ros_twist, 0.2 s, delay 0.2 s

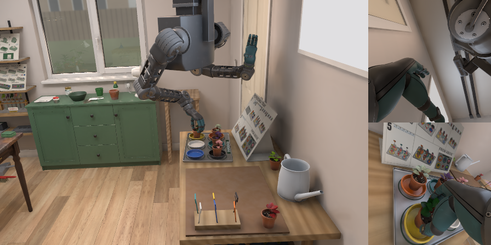R -45 110 972, 0 0 -100, 99 -15 0, 50, tips 15 12 124, 22 76 125, 3 79 125, -12 75 122. L 234 226 1481, 34 -84 42, -1 -45 -89, 96, tips 15 12 123, 21 -106 124, 4 -106 125, -13 -107 122. Base. Camera 893 -1374 1688, -54 77 -36, 83 56 -4

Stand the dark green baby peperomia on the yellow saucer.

right_twist: {linear: {x: -0.003, y: 0.000, z: 0.002}, angular: {x: 0.00, y: 0.00, z: 0.00}}
right_gripper: {position: 0.075}
right_thumb: {thumb_x: -0.001, thumb_y: -0.074, thumb_z: 0.000}
right_index: {index_x: 0.000, index_y: 0.081, index_z: 0.001}
right_middle: {middle_x: 0.000, middle_y: 0.071, middle_z: 0.001}
right_ring: {ring_x: 0.000, ring_y: 0.076, ring_z: 0.000}
left_twist: {linear: {x: 0.000, y: 0.000, z: 0.000}, angular: {x: 0.00, y: 0.00, z: 0.00}}
left_gripper: {position: 0.096}
left_thumb: {thumb_x: 0.000, thumb_y: 0.000, thumb_z: 0.000}
left_index: {index_x: 0.000, index_y: 0.000, index_z: 0.000}
left_middle: {middle_x: 0.000, middle_y: 0.000, middle_z: 0.000}
left_ring: {ring_x: 0.000, ring_y: 0.000, ring_z: 0.000}
cmd_vel: {linear: {x: 0.000, y: 0.000}, angular: {z: 0.00}}
